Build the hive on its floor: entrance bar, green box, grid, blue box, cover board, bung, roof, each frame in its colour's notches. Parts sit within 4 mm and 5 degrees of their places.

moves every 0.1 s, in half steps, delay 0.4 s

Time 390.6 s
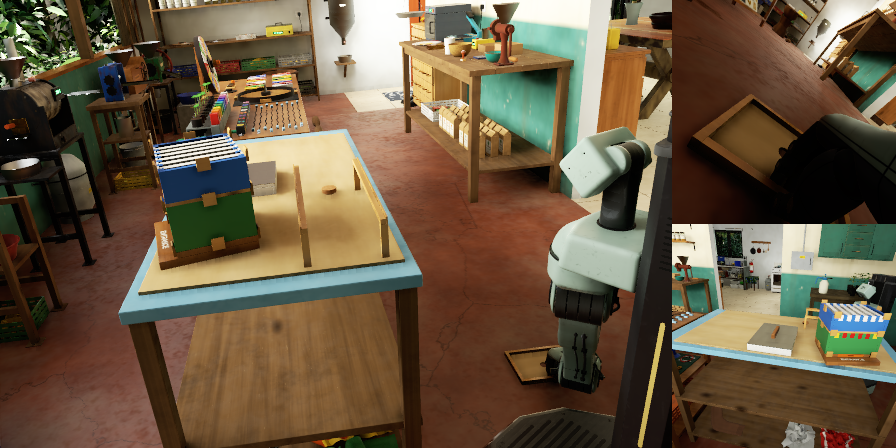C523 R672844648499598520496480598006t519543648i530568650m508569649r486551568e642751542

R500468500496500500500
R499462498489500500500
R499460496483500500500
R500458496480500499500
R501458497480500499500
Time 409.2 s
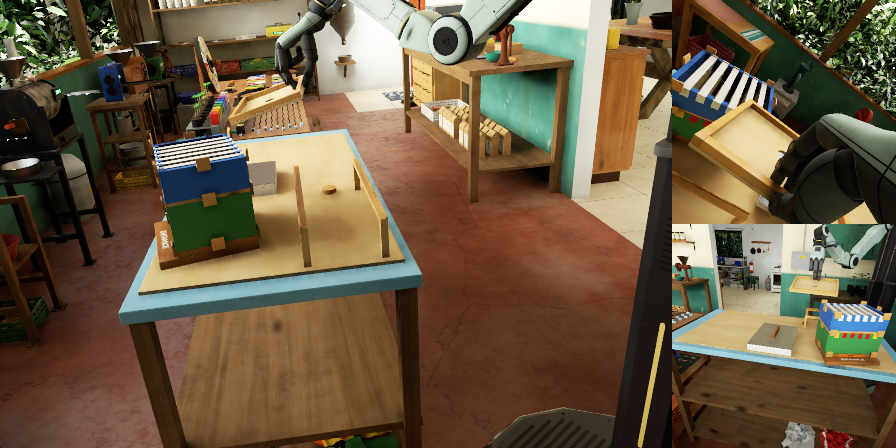C523 R470552595499600500400499498006t519543648i530568650m508569649r486551568e561530550

R447510443499486509500
R454508445499488509500
R460508449498490507500
R464506454498490505500
R465506453500490504500
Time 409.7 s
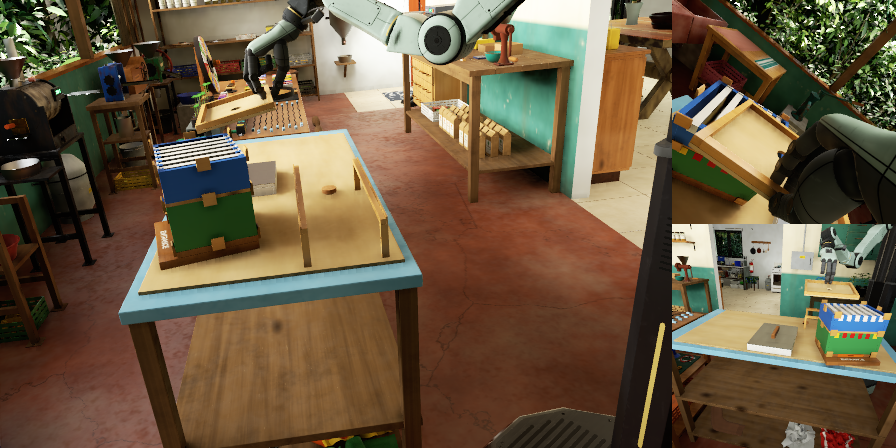C523 R452554578490600498402490483006t519543648i530568650m508569649r486551568e555528544

R465506451500490504500
R465506451499490503500
R469506458499492503500
R475504469500494504500
R487502481
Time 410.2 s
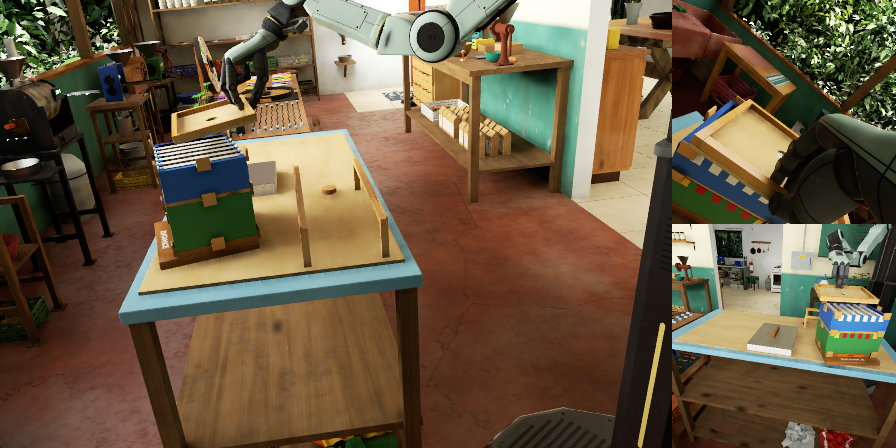C523 R441557564487599497405486474006t519543648i530568650m508569649r486551568e549526539

hold
hold
hold
hold
hold
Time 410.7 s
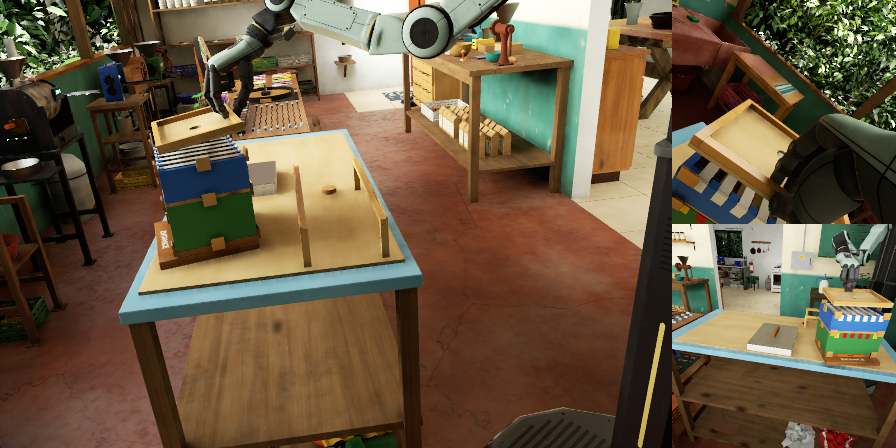C523 R434558556486599495406485468006t519543648i530568650m508569649r486551568e545524535

R502510499497498503500
R504524500
R503530501
R500528500499500503500
R495518498
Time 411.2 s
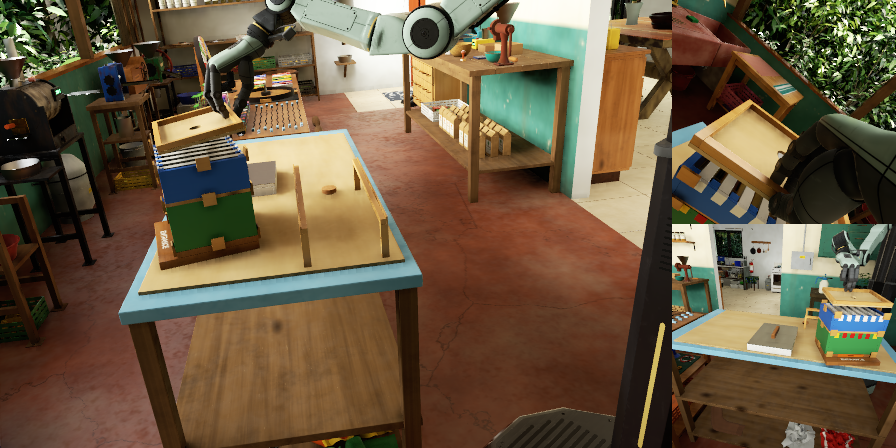C523 R434558556485599495407484468006t519543648i530568650m508569649r486551568e545524535

R490510495
R487502494
R488504496499500503500
R495510498498500507500
R504518500497500510500
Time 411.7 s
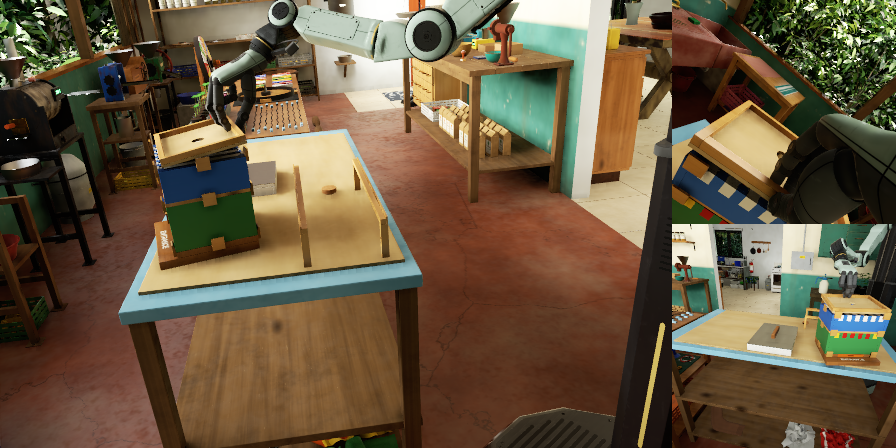C523 R434565556484599494407483468006t519543648i530568650m508569649r486551568e546525535

R507522502497500510500
R505520502497500510500
R505516502497500510500
R507514502496500508500t502520493i498488495m499489494
R504508500t501507498i499496498m500496498
